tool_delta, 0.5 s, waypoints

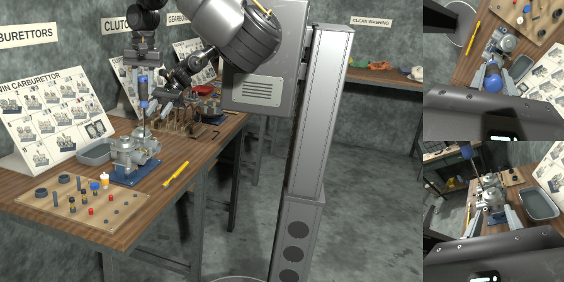R -173 420 1186, -33 42 -84, -93 0 37, 48. L -192 294 1050, -1 100 -4, -100 0 6, 33. Base. Camera 1428, 3 40 92, 100 -6 0

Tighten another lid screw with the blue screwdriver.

R500501500 L497503503494500636467 B500500500
